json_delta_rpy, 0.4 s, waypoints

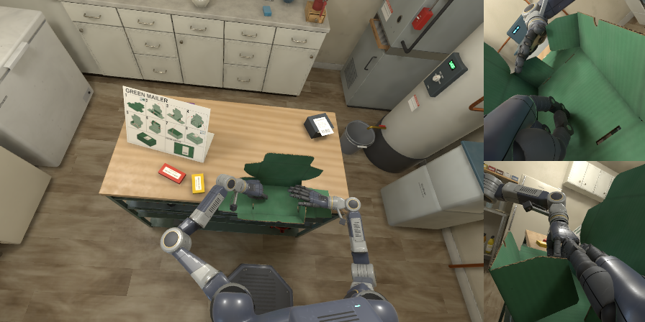R 483 -103 903, -14 64 -75, 37 74 57, 29, tips 56 104 74, 27 143 97, 4 154 102, -18 145 97, -39 125 81. L 528 107 886, 13 -19 -97, -3 98 -20, 0, tips 33 -78 94, 29 -98 124, 5 -40 64, -10 -37 59, -22 -38 54. Base. Camera 158 255 1972, 45 -6 -89, 5 -99 9

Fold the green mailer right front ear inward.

{"right": {"position": {"x": 1.0, "y": 0.4, "z": -5.5}, "rotation": {"roll": -0.4, "pitch": 2.1, "yaw": -0.1}, "thumb": {"thumb_x": 0.3, "thumb_y": 0.1, "thumb_z": 0.1}, "index": {"index_x": 0.4, "index_y": 0.5, "index_z": -0.1}, "middle": {"middle_x": -0.1, "middle_y": 0.0, "middle_z": 0.1}, "ring": {"ring_x": -0.1, "ring_y": 0.1, "ring_z": -0.1}, "little": {"little_x": -5.1, "little_y": -6.6, "little_z": 8.2}}, "left": {"position": {"x": -26.2, "y": -5.9, "z": 53.3}, "rotation": {"roll": 2.4, "pitch": 1.7, "yaw": 6.6}, "thumb": {"thumb_x": 0.4, "thumb_y": 0.0, "thumb_z": -0.2}, "index": {"index_x": 0.5, "index_y": -2.2, "index_z": 0.1}, "middle": {"middle_x": 0.0, "middle_y": 0.0, "middle_z": -0.1}, "ring": {"ring_x": 0.2, "ring_y": -0.2, "ring_z": 0.7}, "little": {"little_x": 0.1, "little_y": 0.0, "little_z": -0.1}}, "base": {"forward": 0.1, "left": 0.1, "turn_left": 0.0}}
